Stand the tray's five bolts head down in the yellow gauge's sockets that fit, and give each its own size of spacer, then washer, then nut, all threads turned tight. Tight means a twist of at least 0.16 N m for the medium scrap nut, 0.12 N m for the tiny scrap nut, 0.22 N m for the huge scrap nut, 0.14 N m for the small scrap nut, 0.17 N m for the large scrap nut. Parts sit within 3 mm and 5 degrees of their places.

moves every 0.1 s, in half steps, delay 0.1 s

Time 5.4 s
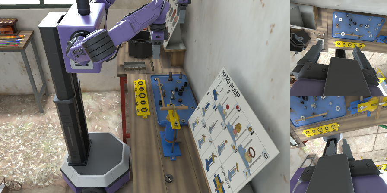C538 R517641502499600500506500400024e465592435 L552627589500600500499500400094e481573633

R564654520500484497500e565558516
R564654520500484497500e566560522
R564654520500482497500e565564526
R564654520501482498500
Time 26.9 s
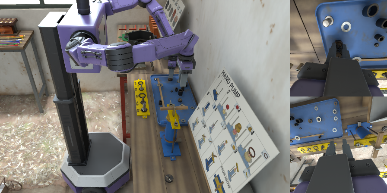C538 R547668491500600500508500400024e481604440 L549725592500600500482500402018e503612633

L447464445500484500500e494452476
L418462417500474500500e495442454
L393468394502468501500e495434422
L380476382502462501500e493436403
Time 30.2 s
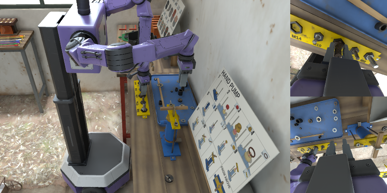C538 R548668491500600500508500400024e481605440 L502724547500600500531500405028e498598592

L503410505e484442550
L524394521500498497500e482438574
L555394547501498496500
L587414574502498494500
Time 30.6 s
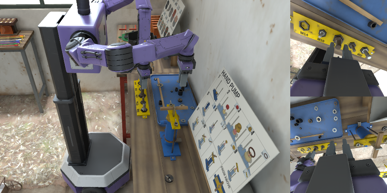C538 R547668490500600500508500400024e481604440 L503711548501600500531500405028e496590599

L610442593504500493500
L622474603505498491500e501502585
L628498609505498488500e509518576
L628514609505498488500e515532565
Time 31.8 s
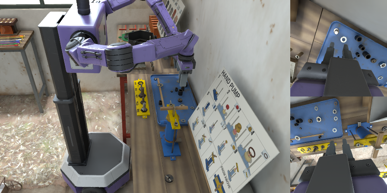C538 R548668491500600500508500400024e481605440 L560711594517598506534500406028e501602631

L523520519
hold
L503502500
hold
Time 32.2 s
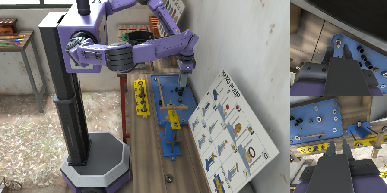C538 R548668491500600500508500400024e481605440 L566716599519598507534500406028e503607631

hold
L500518500
L502534501
L500548500
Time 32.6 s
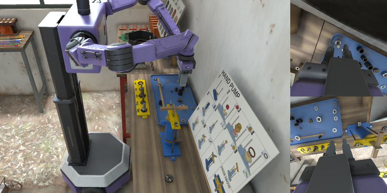C538 R548668491500600500508500400024e481605440 L566716599519598507534500406028e503608631

L501548498
L501540498
L500528500
hold
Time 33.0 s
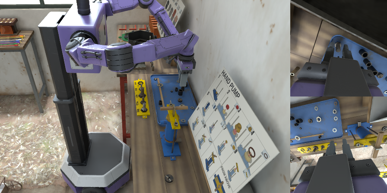C538 R548668491500600500508500400024e481605440 L567724599519598507534500406028e504613629

L499506502500500500472
hold
hold
L500500500
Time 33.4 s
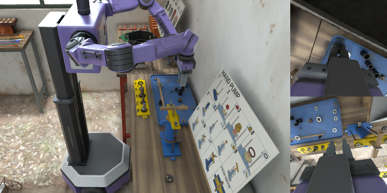C538 R547667491500600500508500400024e481605440 L566726599519598507534500406012e505614628

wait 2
L490488497500502500500e495488509
L472476492500506500500e491470513
L440468481500514500500e484446515
L405468472500524500500e479430509
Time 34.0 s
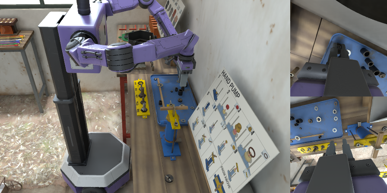C538 R548668491500600500508500400024e481605440 L564724598519598507532500405012e504612629

L376472463500530500500e474420499
L357476458500534500500e473420488
L347482454500536500500e474426478
L343488453500538503500e476436472
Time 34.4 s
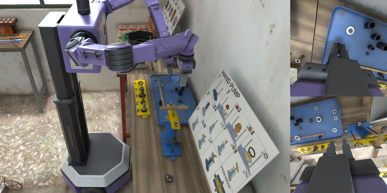C538 R547668491500600500508500400024e481604440 L544719592521598503516500401012e501600629

L342492455500538503500e481452470
L344496455500538503500e487470478
L350500457499536502500e495490488
L363506460499532502500e505508494
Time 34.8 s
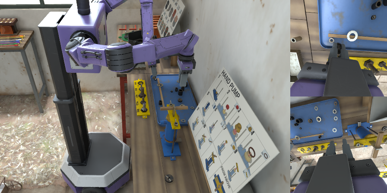C538 R547668491500600500508500400024e481604440 L518718585521598499494500400012e497591625

L394512468500526500500
L423516477500518500500
L456514487500512500500
L480508493499506502500
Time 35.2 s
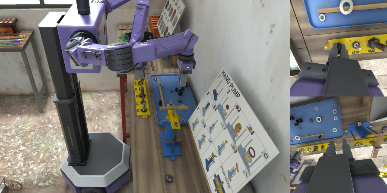C538 R547667491500600500508500400024e481604440 L501720580521598496480500402012e498593624

L494502498
hold
hold
L500506500500498500504
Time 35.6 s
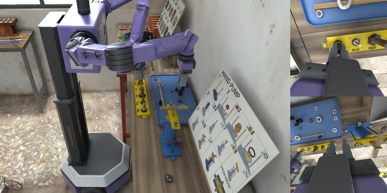C538 R547668491500600500508500400024e481604440 L499720580520598495478500402012e499594624

L500514500
L499520502
L499520502
L499518502
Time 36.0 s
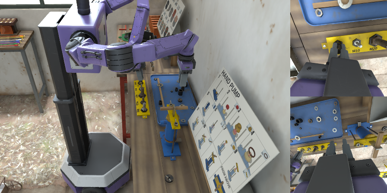C538 R548668491500600500508500400024e481604440 L499723580520598495479500402012e500596624

L500514500
L500508500
hold
hold
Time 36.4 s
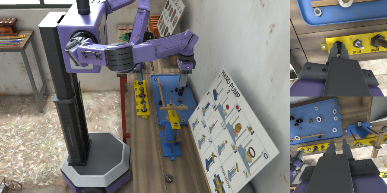C538 R547668491500600500508500400024e481604440 L499725580520598495479500402012e501599624

L500502500500500500516
hold
hold
hold
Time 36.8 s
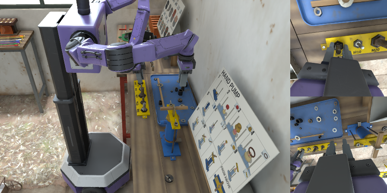C538 R548668491500600500508500400024e481604440 L500725580520598495479500402028e501599624

L500496500
L500480500
L503460500
L518440494502502501500
L539430488502504504500
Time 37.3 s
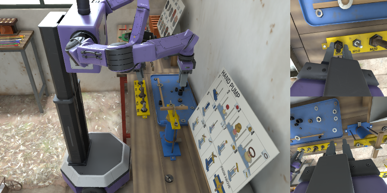C538 R548668491500600500508500400024e481604440 L500721580520598495479500402028e500596624

L579444475504508508500e466434463
L613466465502512513500e491480479
L637492456503516515500e521536502
L647508454503518515500e542578522
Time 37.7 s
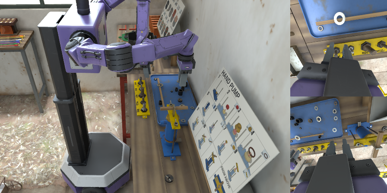C538 R547667490500600500508500400024e481604440 L513713576515599497474501403028e495586620

L646522458504518517500e550604516
L641528460504518517500e548614496
L632534462504518514500e542616478
R498500499 L619536465504516511500e534610460
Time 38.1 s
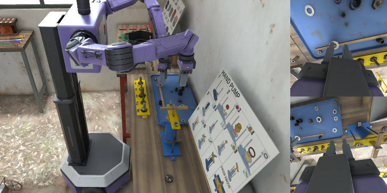C538 R548668491500600500508500400024e481604440 L537716568505600498465500407028e502601622

L591538473504512508500e523594457
L565536482503508505500e513574463
L535526490
hold
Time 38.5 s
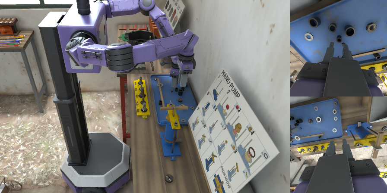C538 R548668491500600500508500400024e481604440 L552722563500600500458500409028e507617616

hold
hold
hold
hold
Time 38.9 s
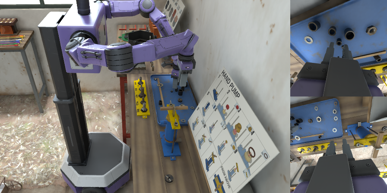C538 R547668491500600500508500400024e481605440 L553723563500600500458500409028e507620614

L502508501
L502516501500502500500
L500522500
L501522498
L501518498
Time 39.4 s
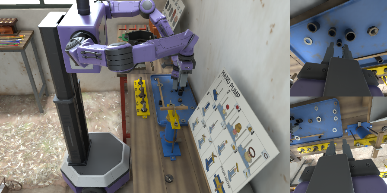C538 R547668491500600500508500400024e481605440 L553725563500600500457500410028e507622614

L500514500
hold
L500504500498500499472
hold
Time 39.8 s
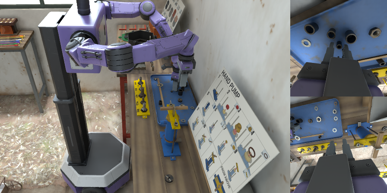C538 R548668491500600500508500400024e481605440 L554728563500600500457500410028e507624613

L500500500
hold
hold
hold
L493482499
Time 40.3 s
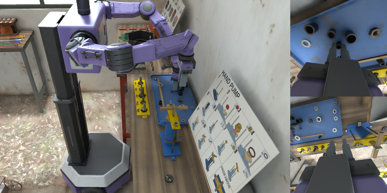C538 R547668491500600500508500400024e481605440 L554728563500600500457500410016e507624613

L482464500
L449446501
L412442502e486414532
L377444503e478402532
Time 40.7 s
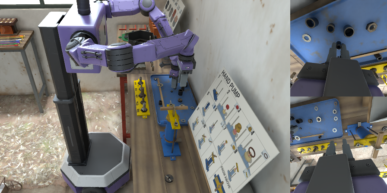C538 R548668491500600500508500400024e481605440 L549722563501600499457500410016e507618615

L354452502e474404525
L341460505e470408511
L337470503e469416497
L341480505e469426484
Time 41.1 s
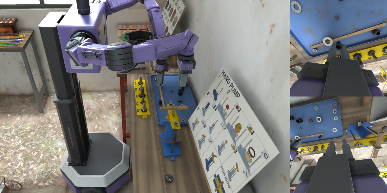C538 R547668491500600500508500400024e481604440 L526714563502600499457500410016e503602619

L353490504e472440471
L383502505
L415512504
L452512501
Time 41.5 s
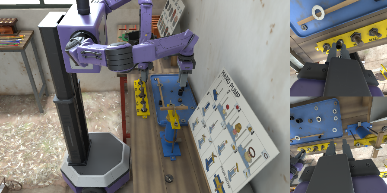C538 R547668491500600500508500400024e481604440 L503713564501600500457500410016e498591615

hold
hold
hold
L499500502
hold
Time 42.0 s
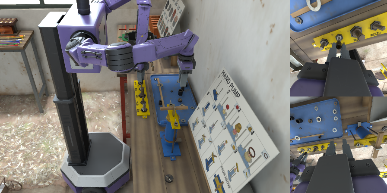C538 R548668491500600500508500400024e481604440 L499714564500600500457500410016e497589612

L498504499500500500504
L500512497
L500518497
L498520499
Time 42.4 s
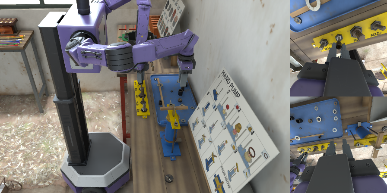C538 R547668491500600500508500400024e481604440 L499715564500600500457500410016e497590611

L498524499
L500530500
L500534500e513528488
L500538500e515530489
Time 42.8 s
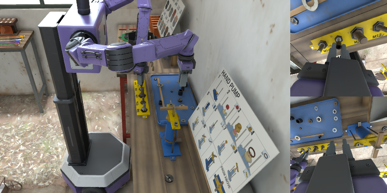C538 R547668491500600500508500400024e481604440 L499719564500600500457500410016e499592608

L500534500e512526489
L499528502e508520488
L500516500e503510490
L500508500e501504496
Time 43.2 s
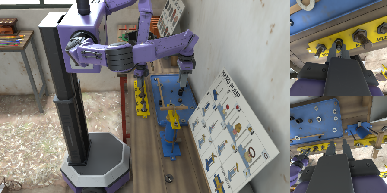C538 R548668491500600500508500400024e481604440 L499725564500600500457500410016e501597606

Le501502498
hold
hold
hold
L500502500499500502515
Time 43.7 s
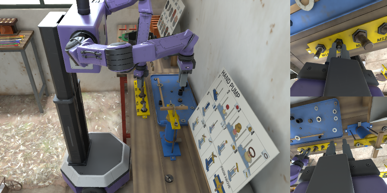C538 R547668491500600500508500400024e481604440 L499725564500600500457500410016e501597606

hold
hold
hold
L499496502
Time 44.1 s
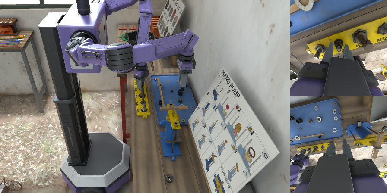C538 R548668491500600500508500400024e481604440 L499726564500600499457499410031e501598606

L499480502
L506464500
L534452494
L568454487
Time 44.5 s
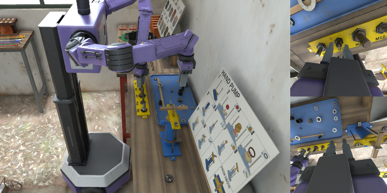C538 R547668491500600500508500400024e481604440 L499722564500600499457499410031e500596608

L609464483501500498500e509520545
L634478478500500500507e519544537
L650490475e524562521
L654496476500500500500e524568502
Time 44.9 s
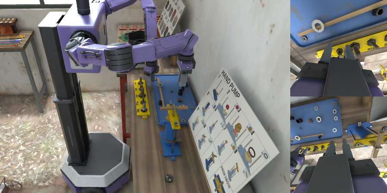C538 R547668491500600500508500400024e481604440 L517716561500600499457499410038e501598614

L654500476e524574487
L653506475501500498500e522582471
L644510475e518584457
L632516478e513588448
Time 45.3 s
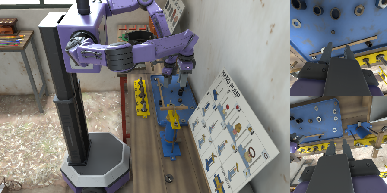C538 R547667491500600500508500400024e481604440 L542716556499600500457500410038e505610614

L604520483e507578448
L574522487e502566457
L541518492e499540473
Le499520489
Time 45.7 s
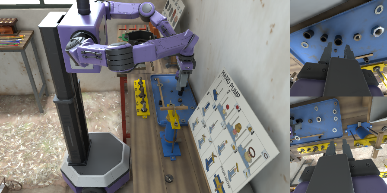C538 R548668491500600500508500400024e481604440 L559720554499600500457500410038e507623606

hold
hold
hold
hold
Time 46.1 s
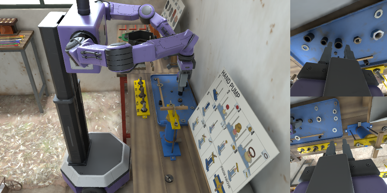C538 R547668491500600500508500400024e481605440 L560721553500600500457500410038e507626604

L501512498
L503526500
L501536498
L501536498
L500528500
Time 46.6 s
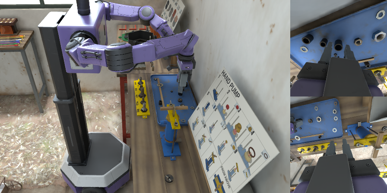C538 R547668491500600500508500400024e481605440 L561724553500600500457500410038e507629603

L500520500
L502512501
L500506500500500500462
hold
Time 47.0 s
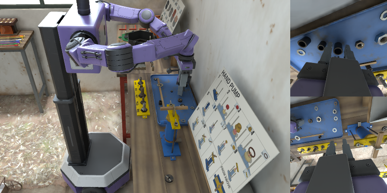C538 R547668491500600500508500400024e481605440 L561728553500600500457500410038e506631602

hold
hold
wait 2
L487484500
L471468497
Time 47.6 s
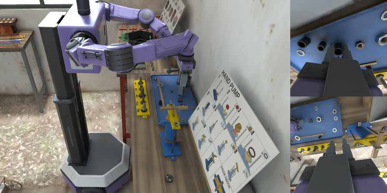C538 R547668491500600500508500400024e481605440 L561728553500600500457500410026e506632602

L438450492
L403442488e499402536
L367438484e492390535
L347440483e483390523
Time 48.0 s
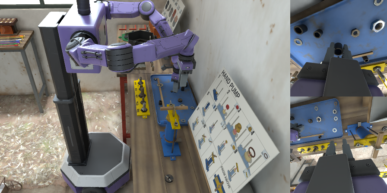C538 R548668491500600500508500400024e481605440 L550720551501600500457500410026e507621606

L337444482e475392508
L335450481e468400494
L340458482e466412482
L350468483e465426473
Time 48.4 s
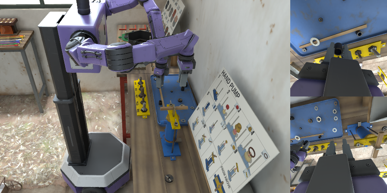C538 R547668491500600500508500400024e481604440 L527712549501600500457500410026e503602608

L377482487502500501500e472448468
L408496491e479468469
L447502494e490486481
hold
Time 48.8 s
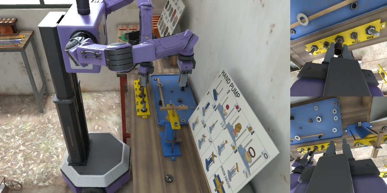C538 R547668491500600500508500400024e481604440 L504708547501600500457501410026e498592603

L493500499
L497500500
hold
hold
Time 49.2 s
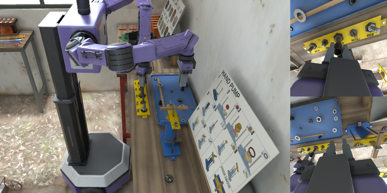C538 R548668491500600500508500400024e481604440 L503709546501600500457500410026e497591602

L499506502500500500504
L499514502499500502500
L499520502
L500522500
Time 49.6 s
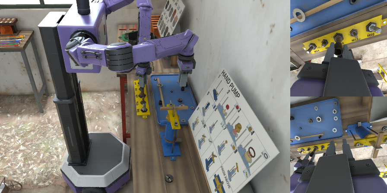C538 R547668491500600500508500400024e481604440 L502710547500600500457500410026e498592602

L498528499
L498534499
L500538500
L500540500
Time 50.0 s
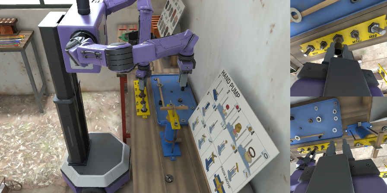C538 R547668491500600500508500400024e481604440 L502715547500600500457500410026e499595600

L500540500e509528484
L499540502e509530487
L500532500
L499522502
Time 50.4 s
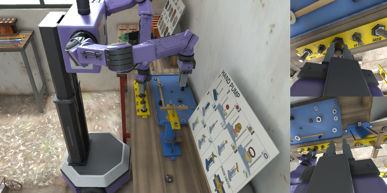C538 R547668491500600500508500400024e481604440 L502722546500600500457500410026e500599597

L500512500
hold
hold
hold
